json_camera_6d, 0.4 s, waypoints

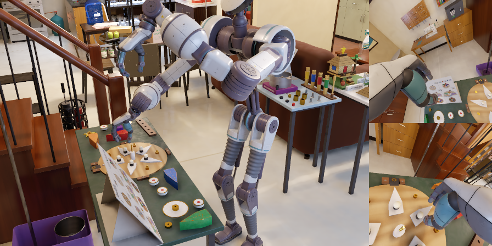R -331 89 1986, 3 91 42, -95 -11 31, 45, tips 21 26 153, 29 92 154, 5 91 155. L -212 -215 1496, 4 90 44, 77 -30 56, 50, tips 22 -23 153, 30 -93 155, 6 -93 154. Camera 1819, -3 -90 -43
{"right": {"position": [-0.331, 0.089, 1.986], "rotation": [-0.325, 0.408, -0.853, -0.945, -0.114, 0.306], "gripper": 0.045, "thumb": [0.021, 0.026, 0.153], "index": [0.029, 0.092, 0.154], "middle": [0.005, 0.091, 0.155]}, "left": {"position": [-0.212, -0.215, 1.496], "rotation": [-0.635, -0.318, 0.704, 0.772, -0.304, 0.559], "gripper": 0.050, "thumb": [0.022, -0.023, 0.153], "index": [0.030, -0.093, 0.155], "middle": [0.006, -0.093, 0.154]}}

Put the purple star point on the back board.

{"right": {"position": [-0.360, 0.034, 2.067], "rotation": [-0.067, 0.424, -0.903, -0.997, 0.004, 0.076], "gripper": 0.075, "thumb": [0.021, 0.009, 0.154], "index": [0.029, 0.106, 0.155], "middle": [0.005, 0.109, 0.155]}, "left": {"position": [-0.212, -0.215, 1.496], "rotation": [-0.636, -0.318, 0.703, 0.771, -0.305, 0.559], "gripper": 0.051, "thumb": [0.022, -0.022, 0.154], "index": [0.030, -0.094, 0.155], "middle": [0.006, -0.093, 0.155]}}
